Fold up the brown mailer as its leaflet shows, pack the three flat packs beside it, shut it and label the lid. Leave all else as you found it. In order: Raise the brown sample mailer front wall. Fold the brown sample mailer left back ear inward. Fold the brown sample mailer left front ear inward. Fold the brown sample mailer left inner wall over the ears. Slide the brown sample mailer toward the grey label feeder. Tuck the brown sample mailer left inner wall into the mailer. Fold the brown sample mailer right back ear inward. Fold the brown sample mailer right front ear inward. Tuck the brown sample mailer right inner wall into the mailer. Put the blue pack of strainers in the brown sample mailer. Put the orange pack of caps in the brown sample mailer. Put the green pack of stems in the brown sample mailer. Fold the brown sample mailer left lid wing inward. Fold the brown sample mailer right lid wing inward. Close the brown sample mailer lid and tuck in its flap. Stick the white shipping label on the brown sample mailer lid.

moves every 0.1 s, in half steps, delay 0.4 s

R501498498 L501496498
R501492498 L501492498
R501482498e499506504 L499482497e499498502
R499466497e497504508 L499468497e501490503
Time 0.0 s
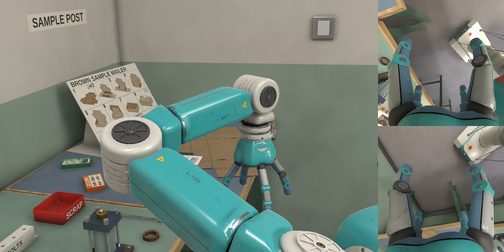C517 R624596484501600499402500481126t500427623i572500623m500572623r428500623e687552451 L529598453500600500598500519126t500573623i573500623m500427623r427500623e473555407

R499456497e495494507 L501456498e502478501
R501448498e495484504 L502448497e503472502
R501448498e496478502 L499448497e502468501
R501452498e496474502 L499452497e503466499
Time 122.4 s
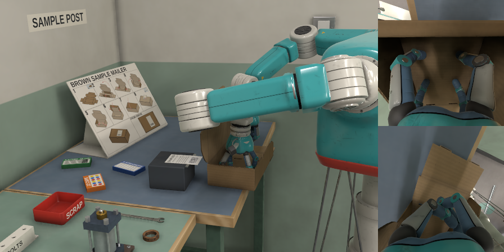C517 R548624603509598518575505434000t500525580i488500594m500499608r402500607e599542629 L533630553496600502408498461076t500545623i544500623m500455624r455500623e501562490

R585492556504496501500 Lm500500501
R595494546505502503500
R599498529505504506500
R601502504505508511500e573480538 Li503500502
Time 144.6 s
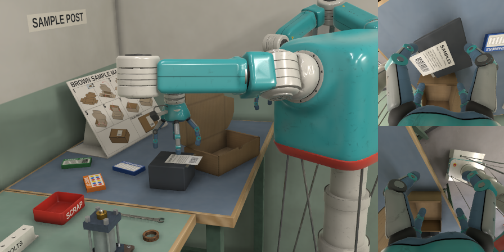C517 R571596615500600500504500400101t500443623i558500623m500557623r443500623e628517653 L487604551500600500400500493110t500562624i561500623m500439623r439500624e470538480

L428546591499492502500
L456564567501494503500
L481572535
L497548512
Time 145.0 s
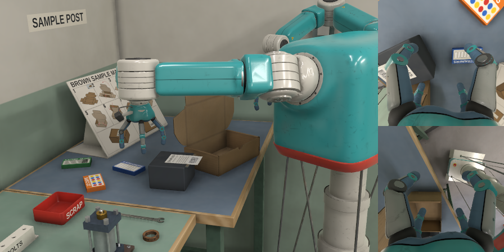C517 R571596616500600500504500400101t500443623i557500623m500557623r443500623e628517653 L458606563501600500401501488110t500562624i561500623m500439623r439500624e469543492

L501516503
hold
hold
hold
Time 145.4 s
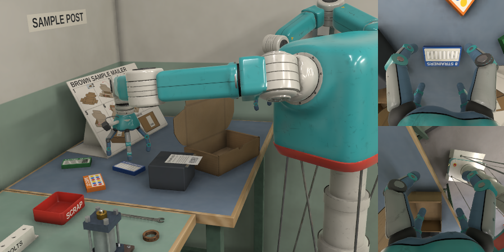C517 R571597616500600500504500400101t500443623i557500623m500557623r443500623e628517653 L447619577501600500401501484110t500562624i561500623m500439623r439500624e471552510

hold
L501518496t500494500i496500500m500505500r504500500
L499538494
L499542494i496500500
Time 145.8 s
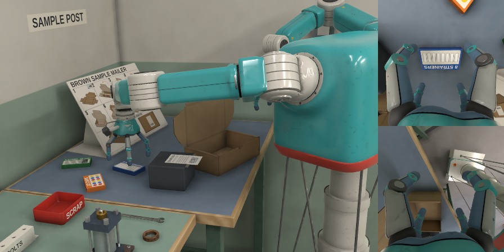C517 R571596616500600500504500400101t500443623i558500623m500557623r443500623e628517653 L447622578500600500401500484110t500562624i561500623m500439623r439500624e471553511

L499534497i495500500m500505500r504500500
L501520498i495500500m500505500r504500500
L501508498t500499500i495500500m500505500r504500500
Lt500498500i495500500m500505500r504500500
